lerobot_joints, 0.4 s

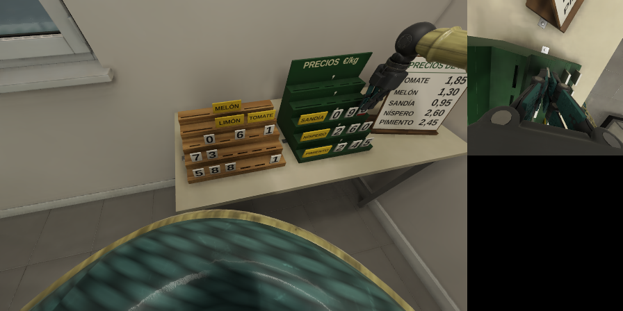R joints 114 44 62 85 -71 -82 -85, 848 -313 166, -1 0 -100, -87 -50 1, 4. Torso joints 541. Base. Head 18 53. Camera 121 22 601, 57 19 -80, 31 -95 0
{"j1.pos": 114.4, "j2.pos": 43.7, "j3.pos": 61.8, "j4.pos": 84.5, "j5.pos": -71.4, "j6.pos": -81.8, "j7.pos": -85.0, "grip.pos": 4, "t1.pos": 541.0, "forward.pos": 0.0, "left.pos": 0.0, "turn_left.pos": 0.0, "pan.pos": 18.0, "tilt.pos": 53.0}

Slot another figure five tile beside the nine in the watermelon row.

{"j1.pos": 114.1, "j2.pos": 43.8, "j3.pos": 61.3, "j4.pos": 84.9, "j5.pos": -71.7, "j6.pos": -81.0, "j7.pos": -84.8, "grip.pos": 0, "t1.pos": 541.1, "forward.pos": 0.0, "left.pos": 0.0, "turn_left.pos": 0.0, "pan.pos": 18.1, "tilt.pos": 52.9}
